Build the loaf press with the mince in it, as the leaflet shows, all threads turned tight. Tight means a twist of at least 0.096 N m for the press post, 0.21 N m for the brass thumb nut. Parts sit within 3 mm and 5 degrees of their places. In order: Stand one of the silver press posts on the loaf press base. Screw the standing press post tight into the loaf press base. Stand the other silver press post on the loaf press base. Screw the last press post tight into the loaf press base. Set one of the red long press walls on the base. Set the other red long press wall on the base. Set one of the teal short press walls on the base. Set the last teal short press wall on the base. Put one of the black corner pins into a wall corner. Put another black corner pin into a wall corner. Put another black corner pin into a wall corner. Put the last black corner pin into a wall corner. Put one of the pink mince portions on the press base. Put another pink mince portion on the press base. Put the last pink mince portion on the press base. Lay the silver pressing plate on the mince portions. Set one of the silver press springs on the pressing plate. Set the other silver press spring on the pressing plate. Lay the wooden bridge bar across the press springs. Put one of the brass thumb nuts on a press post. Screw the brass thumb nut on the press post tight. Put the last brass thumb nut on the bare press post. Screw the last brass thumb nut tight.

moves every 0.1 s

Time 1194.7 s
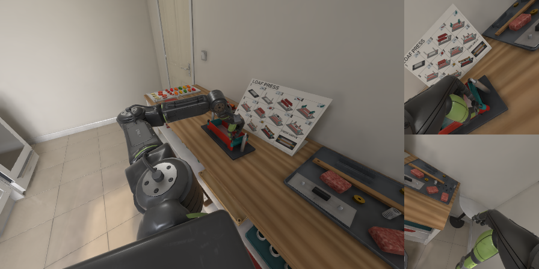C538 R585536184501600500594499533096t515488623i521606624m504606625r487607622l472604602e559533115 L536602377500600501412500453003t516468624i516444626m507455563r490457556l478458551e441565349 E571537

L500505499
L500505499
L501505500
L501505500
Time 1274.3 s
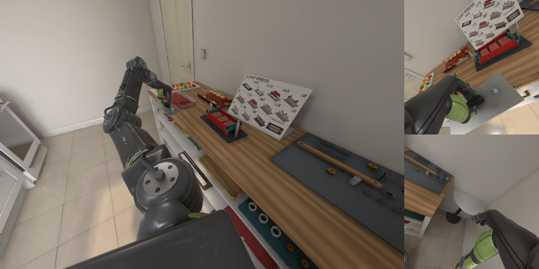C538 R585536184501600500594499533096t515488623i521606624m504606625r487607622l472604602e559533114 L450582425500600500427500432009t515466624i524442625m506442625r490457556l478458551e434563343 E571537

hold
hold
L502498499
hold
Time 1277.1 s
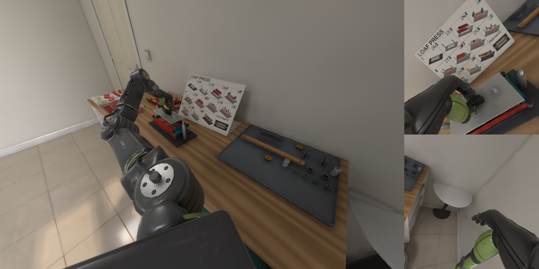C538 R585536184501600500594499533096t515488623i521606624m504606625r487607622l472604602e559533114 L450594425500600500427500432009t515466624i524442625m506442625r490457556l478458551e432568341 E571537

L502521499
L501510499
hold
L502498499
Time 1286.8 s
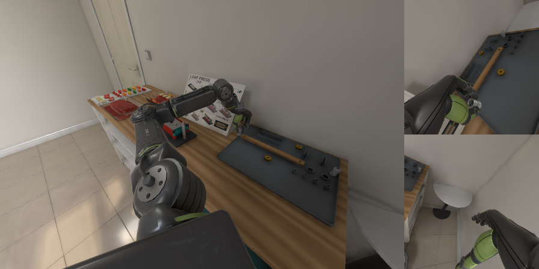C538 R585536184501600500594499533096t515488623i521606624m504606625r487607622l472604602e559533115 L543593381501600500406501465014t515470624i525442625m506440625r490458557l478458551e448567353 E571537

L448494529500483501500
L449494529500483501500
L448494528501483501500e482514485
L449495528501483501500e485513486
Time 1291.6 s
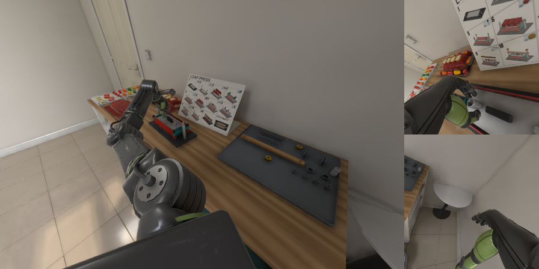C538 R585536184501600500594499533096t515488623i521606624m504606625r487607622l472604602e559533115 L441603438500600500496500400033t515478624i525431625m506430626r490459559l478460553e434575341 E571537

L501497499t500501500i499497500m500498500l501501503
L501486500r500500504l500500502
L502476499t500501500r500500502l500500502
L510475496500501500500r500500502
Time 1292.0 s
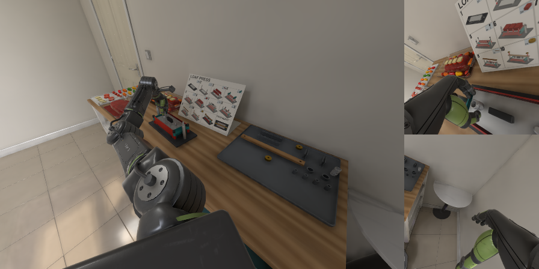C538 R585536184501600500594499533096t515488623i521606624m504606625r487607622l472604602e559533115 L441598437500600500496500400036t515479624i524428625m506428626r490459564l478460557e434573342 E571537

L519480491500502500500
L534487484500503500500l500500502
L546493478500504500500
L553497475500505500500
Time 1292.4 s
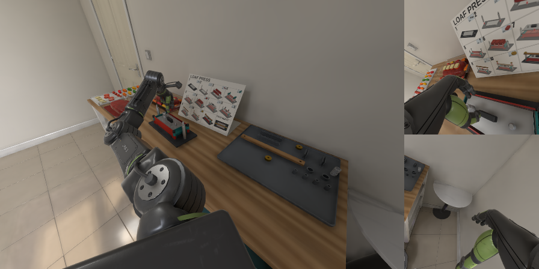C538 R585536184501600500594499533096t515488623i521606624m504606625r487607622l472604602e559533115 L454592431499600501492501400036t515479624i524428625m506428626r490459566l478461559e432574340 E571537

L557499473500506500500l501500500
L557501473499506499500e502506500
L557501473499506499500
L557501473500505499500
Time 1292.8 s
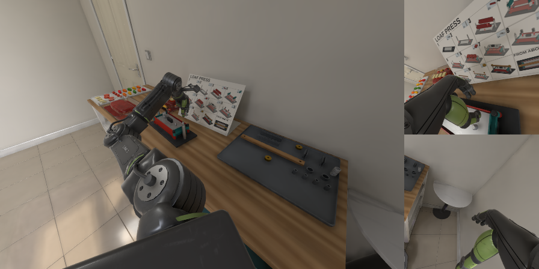C538 R585536184501600500594499533096t515488623i521606624m504606625r487607622l472604602e559533115 L478593420500600501484500401036t515479624i524428625m506428626r490459566l479461559e432575340 E571537

L558502473500505500500
L557503473499506500500
L557503473499506499500e514495513
L556503472500506499500e516494514
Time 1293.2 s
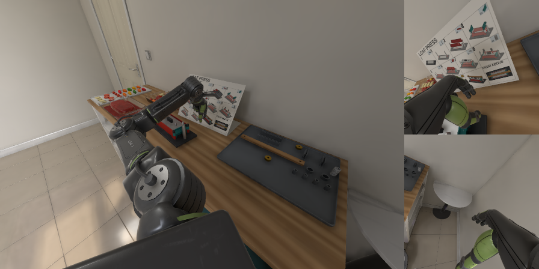C538 R585536184501600500594499533096t515488623i521606624m504606625r487607622l472604602e559533115 L499594410499600500477500403036t515479624i524428625m506428626r490459566l479461559e436573344 E571537

L556503473500506500500e521491517
L556504473499506500500
L557503473500506499500
L555504473500505499500
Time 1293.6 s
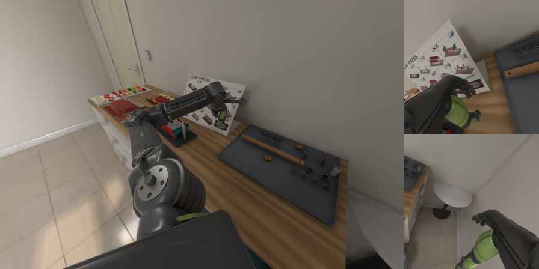C538 R585536184501600500594499533096t515488623i521606624m504606625r487607622l472604602e559533115 L526596397500600500467500405036t515479624i524428625m506428626r490459566l479461559e446568352 E571537

L555504473500505500500
L555504473500506500500
L556504473500506499500
L556505473499506499500
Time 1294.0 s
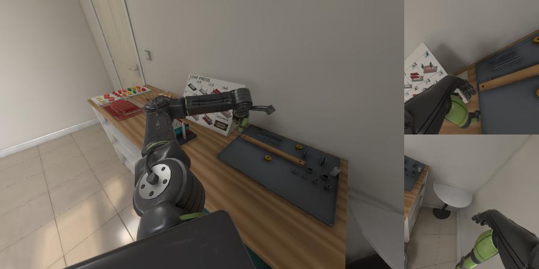C538 R585536184501600500594499533096t515488623i521606624m504606625r487607622l472604602e559533115 L549598385500600501460500408036t515479624i524428625m506428626r490459566l479461559e463559359 E571537

L555505473499506500500
L555504472500505500500
L554504473500505499500e552484502
L554504473500506499500e552485498
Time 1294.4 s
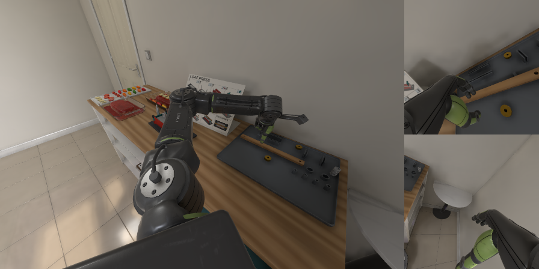C538 R585536184501600500594499533096t515488623i521606624m504606625r487607622l472604602e558533115 L573601374499600500453499412036t515479624i524428625m506428626r490459566l479461559e485552362 E571537

L554504473501506499500e554488494
L554505473500506500500
L554504473500505499500
L554504473500505499500
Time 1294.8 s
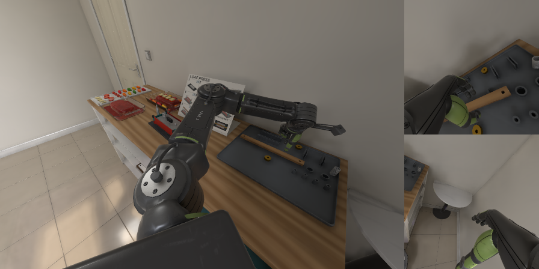C538 R585536184501600500594499533096t515488623i521606624m504606625r487607622l472604602e558533115 L597603363499600500446500416036t515479624i524428625m506428626r490459566l479461559e508548359 E571537

L554505473500506499500
L553505474501506500500e549500475
L553505474501506499500e549503471
L552504474500505499500e546504467
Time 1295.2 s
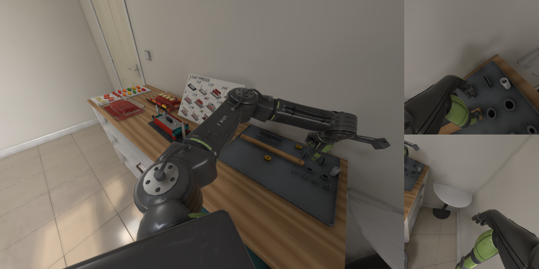C538 R585536184501600500594499533096t515488623i521606624m504606625r487607622l472604602e558533115 L621606351499600500438500421036t515479624i524428625m506428626r490459566l479461559e530549348 E571537

L548504476500505499500
L540503480501504499500
L529502486501503499500
L514500493
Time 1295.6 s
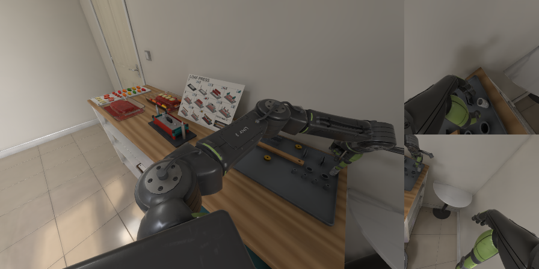C538 R584536184500600500594499533096t515488623i521606624m504606625r487607622l472604602e558533115 L638608342499600500434500425036t515479624i524428625m506428626r490459566l479461559e545552335 E571537

L504499499
hold
L498499502500500500500
hold
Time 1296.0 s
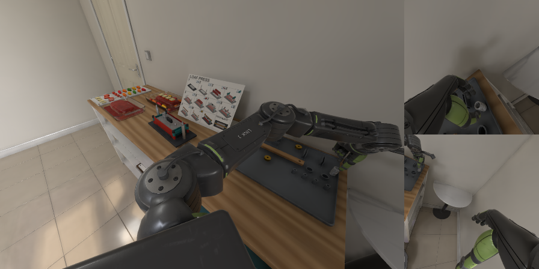C538 R584536184501600500594499533096t515488623i521606624m504606625r487607622l472604602e558533115 L640608342500600500433500425036t515479624i524428625m506428626r490459566l479461559e547553333 E571537

hold
hold
hold
L497499501
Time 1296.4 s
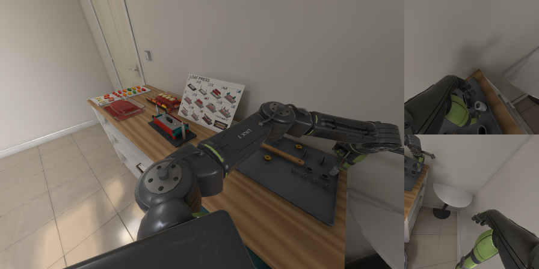C538 R584536184500600500594499533096t515488623i521606624m504606625r487607622l472604602e558533115 L640608342500600500433500425036t515479624i524428625m506428626r490459566l479461559e546553333 E571537

L496499501
hold
L498499501
hold
hold
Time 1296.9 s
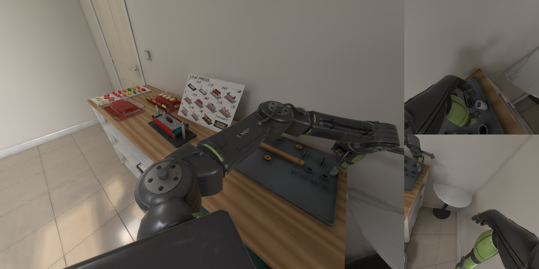C538 R584536184500600500594499533096t515488623i521606624m504606625r487607622l472604602e558533115 L639608342500600500434500425036t515479624i524428625m506428626r490459566l479461559e546553334 E571537

L498508501
L498518502t500495500i500505500m500506499
L498522502
L499518501t500495500i500505500m500506500
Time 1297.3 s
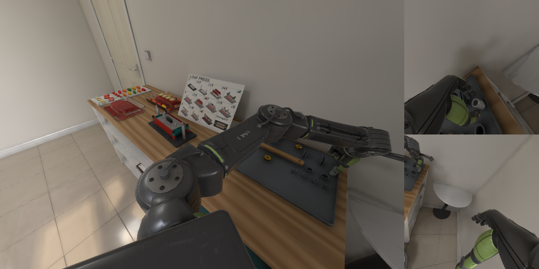C538 R584536184500600500594499533096t515488623i521606624m504606625r487607622l472604602e558533115 L639614343500600500434500425029t515475624i524431625m506432625r490459566l479461559e546556334 E571537

L499511499t500496500i500505500m500505500
Lt500496500i500505500m500505500
Lt500496500i500505500m500505500
Lt500496500i500505500m500505500
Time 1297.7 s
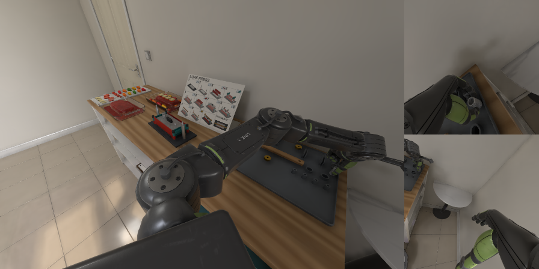C538 R584536184500600500594499533096t515488623i521606624m504606625r487607622l472604602e558533115 L639618342500600500434500425018t515471624i524437626m506438625r490459566l479461559e546558334 E571537

Lt500496500i500506500m500505500
Lt500501500i500500499m500503500
Lt501495499i499502499m500501499
Lt501489497i499503498m500502498r500500498l500500498
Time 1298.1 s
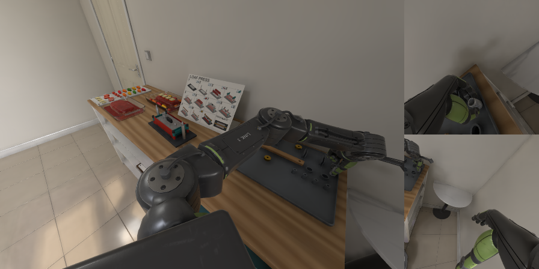C538 R584536184500600500594499533096t515488623i521606624m504606625r487607622l472604602e558533115 L639617342500600500434500425017t515471625i524438625m506441626r490459566l479461559e546558334 E571537

L499498501r500500497
L498490501t501492498i500505499l501500497
L496480501m500504499r500500497
L485473506t501492498r500500497l501499498e485482514
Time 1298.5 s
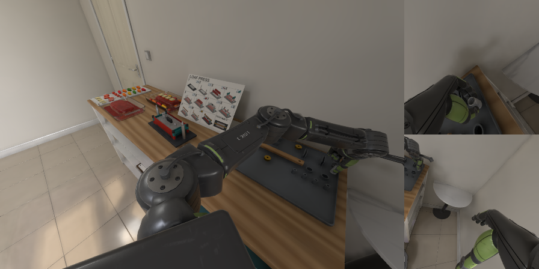C538 R584536184500600500594500533096t515488623i521606624m504606625r487607622l472604602e558533115 L638614343500600500434500425015t515469624i524438626m506440625r490460563l479461556e545556335 E571537

L471471512l500500498
L457473518499500500500t501491497m500504498r500500497l500500498
L449477522t501490497i498506498l500500498
L445481524499501500500t501489497m500505498r500499497l500499498
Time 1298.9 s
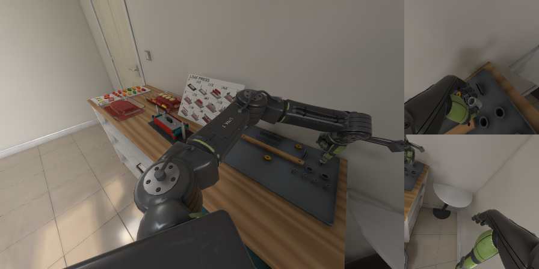C538 R584536184500600500594499533096t515488623i521606624m504606625r487607622l472604602e558533115 L622603349500600500433500425014t515469624i524438626m506440625r490460559l479460554e530548348 E571537

L444483523l500499498e447492529
L443485523r500499498l500499498e444496525
L442486523500501501500r500499498e442500521
L442488523e442503516
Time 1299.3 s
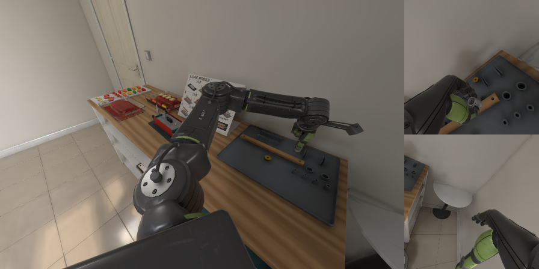C538 R585536184500600500594500533096t515488623i521606624m504606625r487607622l472604602e558533115 L598596359501600500432501426014t515469624i524439626m506441625r490459557l478459551e506547359 E571537

L442489523499501501500
L442489524r499499499l500499500
L443488524500501500500
L443490523
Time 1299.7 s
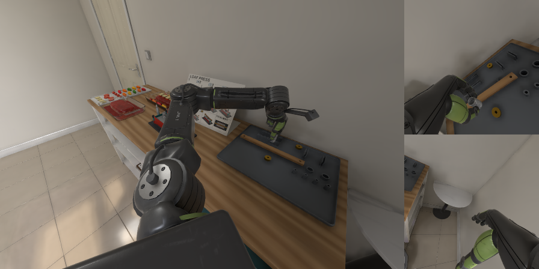C538 R585536184500600500594499533096t515488623i521606624m504606625r487607622l472604602e558533115 L574592369501600500431500427014t515469624i524439626m506441625r490458556l478458551e480551362 E571537

L443491523500501501500
L443492523
L443491523
L443492522499501501500
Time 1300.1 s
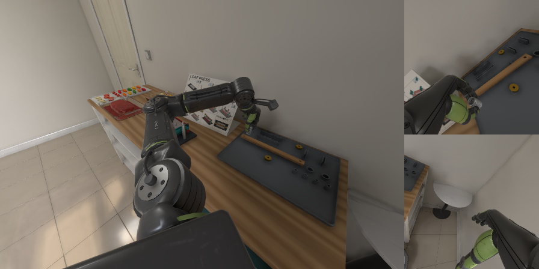C538 R585536184500600500594499533096t515488623i521606624m504606625r487607622l472604602e559533115 L549588379501600500431500428014t515469624i524439626m506441625r490457556l478458551e458561358 E571537

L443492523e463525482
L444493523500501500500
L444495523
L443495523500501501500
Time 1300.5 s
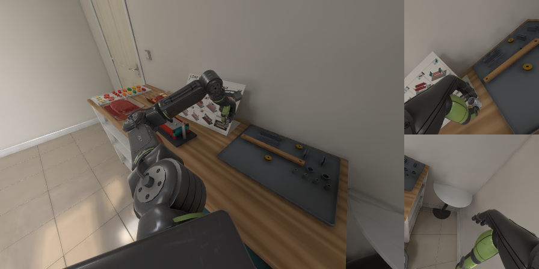C538 R585536184501600500594499533096t515488623i521606624m504606625r487607622l472604602e559532115 L524586389501600500429501429014t515469624i524439626m506441625r490457556l478458551e442571349 E571537

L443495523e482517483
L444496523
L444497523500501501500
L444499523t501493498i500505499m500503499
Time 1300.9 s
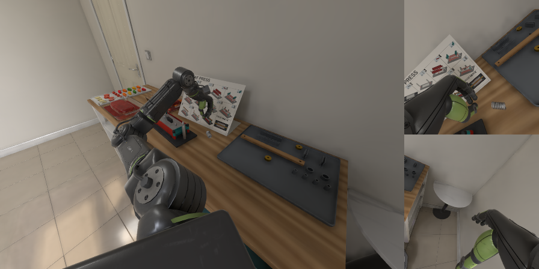C538 R585536184501600500594499533096t515488623i521606624m504606625r487607622l472604602e559533115 L500585399501600499428500430000t516460622i523444624m506445624r490457556l478458551e435578342 E571537

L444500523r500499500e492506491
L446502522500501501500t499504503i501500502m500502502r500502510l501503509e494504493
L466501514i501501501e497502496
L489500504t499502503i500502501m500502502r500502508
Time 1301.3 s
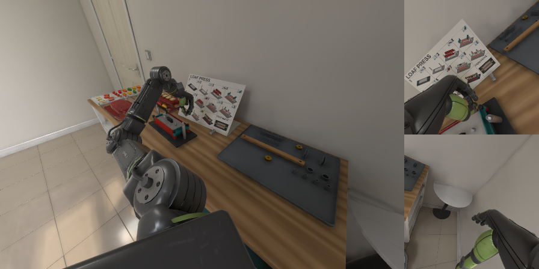C538 R585536184501600500594499533096t515488623i521606624m504606625r487607622l472604602e559533115 L478586408501600499427500431001t515461624i524445625m506447625r490459563l479461558e433579338 E571537

Lt500497501i500505500m500503500
Lt500495500
L501499499500500500500t500498499i500499500m500500499
Lt500507501i501488502m499504495
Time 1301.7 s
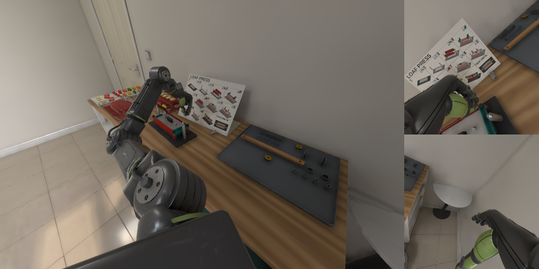C538 R585536184501600500594499533096t515488623i521606624m504606625r487607622l472604602e559533115 L478586408501600499427500431000t515459625i524448626m506449625r490460566l479461560e432580338 E571537

Lt500521503i500473504m498512481
Lt500539501i495459501m499512463
Lt500542498i492462497m501504461
Lt500532496i493475495m501497473
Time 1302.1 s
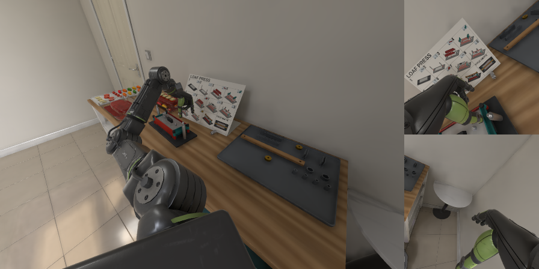C538 R585536184501600500594499533096t515488623i521606624m504606625r487607622l472604602e559533115 L478586408501600499427500431045t515494627i520408628m505462589r490460566l479461560e432580338 E571537

Lt500518496i495487496m501497489
Lm500499496
Lm500498496
hold
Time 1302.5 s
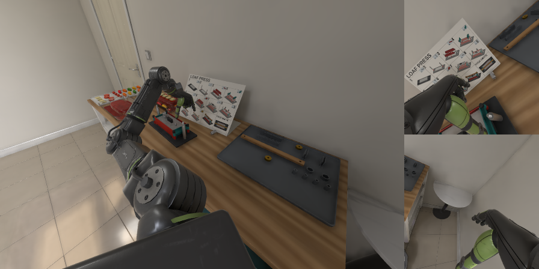C538 R585536184501600500594499533096t515488623i521606624m504606625r487607622l472604602e559533115 L478586408501600499427500431071t515512623i515395624m506458576r490460566l479461560e432580338 E571537

hold
hold
L505501500498495498500
L508504501497490496500
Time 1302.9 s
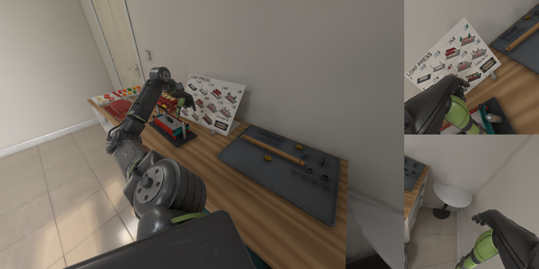C538 R585536184501600500594499533096t515488623i521606624m504606625r487607622l472604602e559533115 L479586408503600497431500428072t515512623i515395624m506456574r490460566l479461560e432580338 E571537

L510507502496487495500
L512508502495485494500
L513509502495484493500
L513509501496484493500
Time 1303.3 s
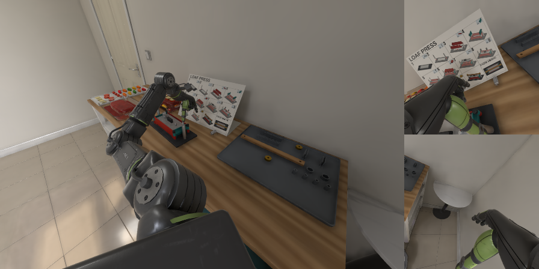C538 R585536184501600500594499533096t515488623i521606624m504606625r487607622l472604602e559533115 L483590409512599492446500416072t515512623i515395624m506456574r490460566l479461560e432581338 E571537

L512509501497484493500
L512508501497484492500t500489502i500505502e501511496
L512508501497485492500t500483502i500511502
L512509500498485492500t500485501i500511501
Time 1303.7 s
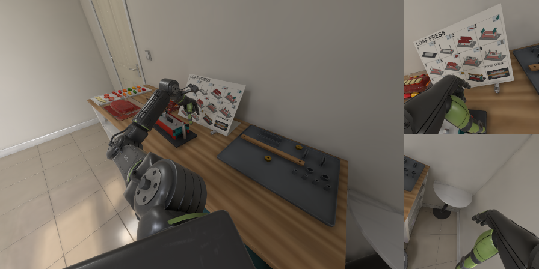C538 R585536184501600500594499533096t515488623i521606624m504606625r487607622l472604602e559533115 L489594410527596492470500405055t515500625i515403626m506456574r490460566l479461560e432585336 E571537

L512510500498484492500t500489500i500512500
L512509500499484492500t500490500i500510500
L512509500499484492500t500487500i500511500
L512509500499484491500t500488500i500511500
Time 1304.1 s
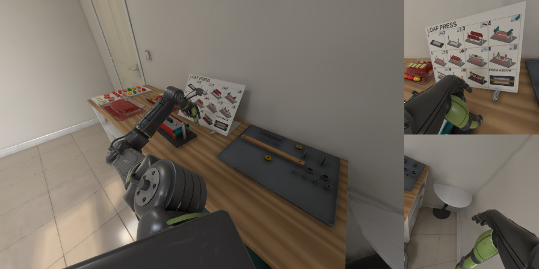C538 R585536184501600500594499533096t515488623i521606624m504606625r487607622l472604602e559533115 L494598410538592496491500400037t515488625i515415626m506456574r490460566l479461560e431589333 E571537

L513509500500484491500t500490500i500510500
L512510500501484491500t500501500i500501500e503514494
L512510500501484492500t500496499i500506499m500500499r500500499l500500499e504515495
L513510500502484492500t500501500i500503500m501500500r500500501
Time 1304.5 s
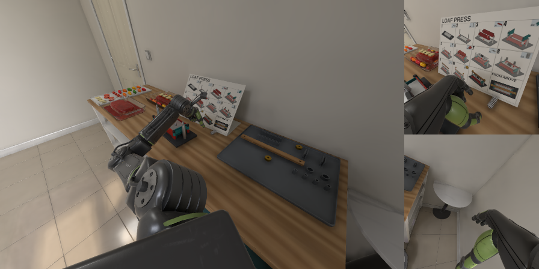C538 R585536184501600500594499533096t515488623i521606624m504606625r487607622l472604602e559533115 L500603411550586509518500402025t515480624i515424625m506456574r490460565l478461560e432594331 E571537

L513510499502485492500t500495499i500507499m500500499r500500499
L513510499502485492500t500498500i500503500m500500501r500500501l501500500
L513511499503484492500t500496500i500503500r500499500
L513511499504484492500t500501500i500499500r500500501
